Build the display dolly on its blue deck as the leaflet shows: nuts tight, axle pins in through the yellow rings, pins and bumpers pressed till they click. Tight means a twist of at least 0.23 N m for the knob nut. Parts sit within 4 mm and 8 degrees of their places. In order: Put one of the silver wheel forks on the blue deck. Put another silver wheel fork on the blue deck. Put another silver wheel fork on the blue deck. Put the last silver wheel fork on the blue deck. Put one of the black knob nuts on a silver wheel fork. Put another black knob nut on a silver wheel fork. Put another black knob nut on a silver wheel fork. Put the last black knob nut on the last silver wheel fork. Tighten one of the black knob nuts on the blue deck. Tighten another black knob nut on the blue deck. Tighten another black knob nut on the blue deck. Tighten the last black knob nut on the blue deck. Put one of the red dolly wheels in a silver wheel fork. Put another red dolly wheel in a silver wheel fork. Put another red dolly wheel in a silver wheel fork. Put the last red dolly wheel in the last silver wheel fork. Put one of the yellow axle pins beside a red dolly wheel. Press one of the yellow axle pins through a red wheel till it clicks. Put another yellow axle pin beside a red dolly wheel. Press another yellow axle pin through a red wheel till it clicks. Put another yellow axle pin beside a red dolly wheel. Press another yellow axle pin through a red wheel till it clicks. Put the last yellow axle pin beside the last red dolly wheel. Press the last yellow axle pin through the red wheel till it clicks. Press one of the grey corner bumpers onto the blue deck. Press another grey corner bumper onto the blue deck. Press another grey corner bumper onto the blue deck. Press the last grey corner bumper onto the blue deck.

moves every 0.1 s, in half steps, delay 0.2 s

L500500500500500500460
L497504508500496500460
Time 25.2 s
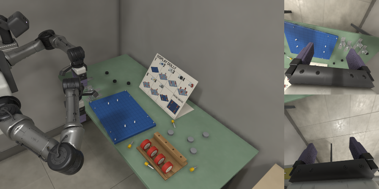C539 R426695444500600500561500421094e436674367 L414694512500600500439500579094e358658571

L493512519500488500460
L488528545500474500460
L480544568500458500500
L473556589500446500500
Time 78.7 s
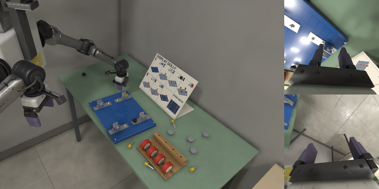C539 R411646394500600500488500401094e364625332 L472739562500600500545500589045e403684606

L453506621500474500500
L458518615500474500500
L461536604500476500500
L471546577500482500500
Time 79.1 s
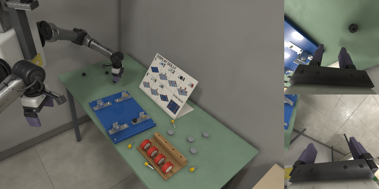C539 R411646394500600500488500401094e364625332 L461740592501600500524500597045e387669622

L484546540
L496532514500498500500
L498516502
hold
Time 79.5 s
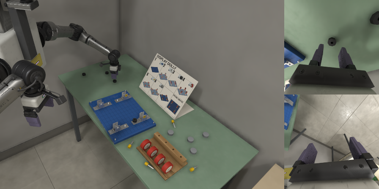C539 R411646394500600500488500401094e364625332 L456748606501600499514500599045e384668624

L500500500502500500500
hold
hold
L500506498500508500500
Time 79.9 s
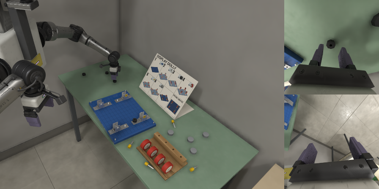C539 R411646394500600500488500401094e364625332 L456750606500600500513500599045e384669623

L498514498500516500500
L498524498500520500500
L500532498500518500500
L500534500500510500500
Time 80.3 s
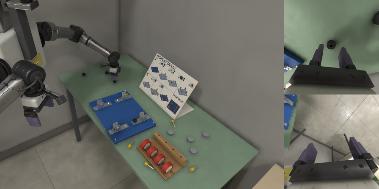C539 R411646394500600500488500401094e364625332 L456752605500600500519500598045e384670623

L500528500500504500500
L500514500
hold
L500500500
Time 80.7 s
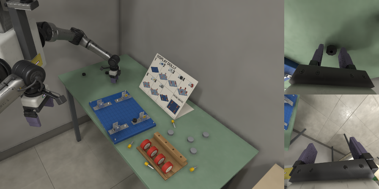C539 R411646394500600500488500401094e364625332 L455758605500600500527500596045e385674621

L500500500500500500460
L500500500500500500460
L500500500500500500460
hold
L500500500500500500460
L500500500500500500466
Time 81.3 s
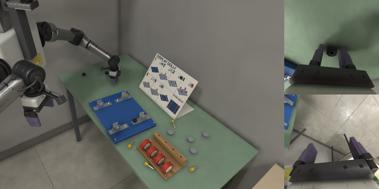C539 R411646394500600500488500401094e364625332 L455759605500600500528500596042e385674620

hold
hold
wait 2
L500482500
L499464492500502500500
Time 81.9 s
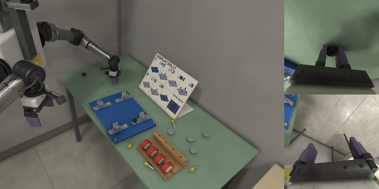C539 R411646394500600500488500401094e364625332 L455759605500600500528500596027e385674620

L499448462500512500500
L496442427500522502500
L494450396500530502500
L494464382500534500500
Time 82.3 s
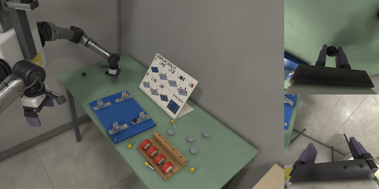C539 R411646394500600500488500401094e364625332 L455752602501600500531500595027e384671622

L493474374498536500500
L493478374498536502500
L493478374500536500500
L493480374500538500500
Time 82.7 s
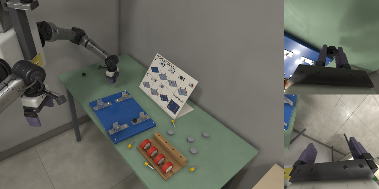C539 R411646394500600500488500401094e364625332 L454743578500600500553500585027e388674620

L494484372500538500500
L495494376500536500500
L496516396500530500500
L495536423500522502500
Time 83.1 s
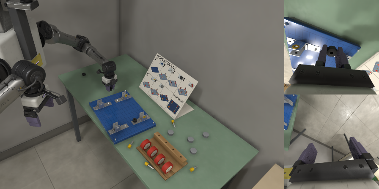C539 R411646394500600500488500401094e365625332 L452739551500600500575500567027e397684609

L496540459498512500500
L500534488498504500500
L500520502
hold
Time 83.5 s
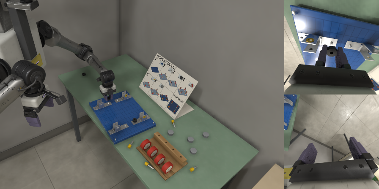C539 R411646394500600500488500401094e364625332 L452745533500600500585500553027e402693598

hold
L500500500
L500502502
L500508502
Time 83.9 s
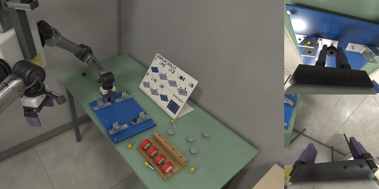C539 R411646394500600500488500401094e364625332 L451747533500600500585500553027e402694598

L500516500
L500520500
L500518500
L500510500
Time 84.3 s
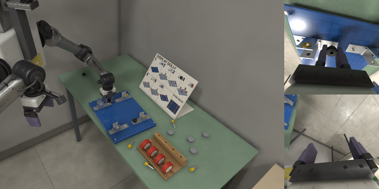C539 R411646394500600500488500401094e364625332 L452750533500600500585501553027e401694597

L500504500
hold
hold
L500500500500500500510
L500500500500500500509
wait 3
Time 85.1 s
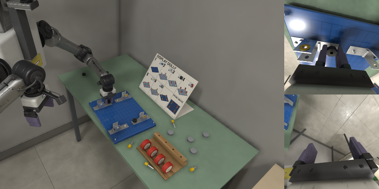C539 R411646394500600500488500401094e364625332 L451752534500600500585500553027e401695597

hold
L500492500
L500476502
L497460520500490500509
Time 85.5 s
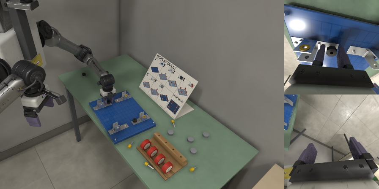C539 R411646394500600500488500401094e364625332 L451751534500600500585500553036e401695597

L493448553502474500500
L488456587502460500500
L484474611500450500500
L481490623500442500500
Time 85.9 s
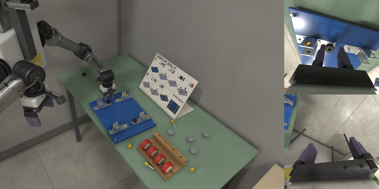C539 R412646394500600500488500401094e364625332 L451744538500600500580500560036e400691602

L480496626500440500500
L481500625500440500500
L481500625500442500500
L480500626500442500500
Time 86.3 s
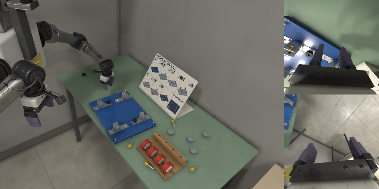C539 R411646394500600500488500401094e364625332 L447740564500600500549500587045e388678618

L482500627500440500500
L483500625500440500500
R500500500 L483500625500442500500
L481500625500442500500
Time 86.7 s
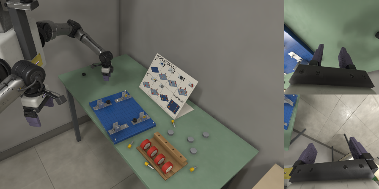C539 R411646394500600500488500401094e364625332 L443740591500600500506500600045e378660628

L481504625500442500500
L484516617502444500500
L484534603502452500500
L486544573500466500500
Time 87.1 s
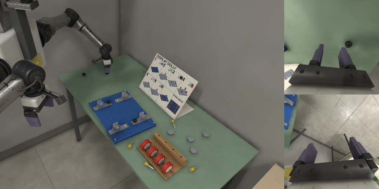C539 R411646394500600500488500401094e364625332 L439741618500600499463501593045e377643632

L493544537500482500500
L498532512500494500500
hold
L500502500502500500500
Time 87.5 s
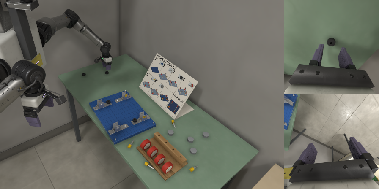C539 R411646394500600500488500401094e364625332 L436748634500600500440500580045e375648632

L500500500
hold
L498506498500498500500
L499512496500492500500
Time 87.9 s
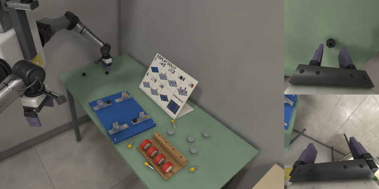C539 R411646394500600500488500401094e364625332 L436750635500600500439500579045e375650631

L501522494500488500500
L501530494500490500500e503530492
L499532496500494500500
L500528498
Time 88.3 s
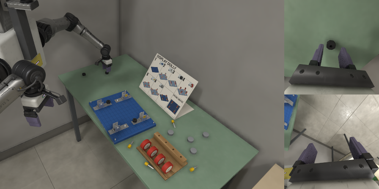C539 R411646394500600500488500401094e364625332 L436753634500600500435500576045e375653631

L500520500500498500500
hold
L500502500
L500500500500500500460
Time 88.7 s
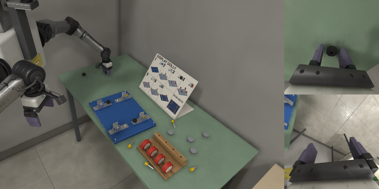C539 R411646394500600500488500401094e364625332 L436759633500600500433500574045e375659629

L500500500500500500460
L500500500500500500460
hold
L500500500500500500460
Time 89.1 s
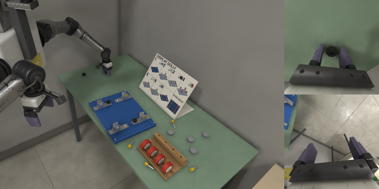C539 R411646394500600500488500401094e364625332 L436759633500600500433500574041e375659629

hold
hold
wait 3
L500484498500502500500
L501466492500504500500
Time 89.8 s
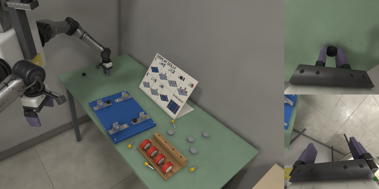C539 R411646394500600500488500401094e364625332 L436759633500600500433500574027e375659629

L510450469500518500500
L523444439500536500500
L531454407500550500500
L538468388498560500500
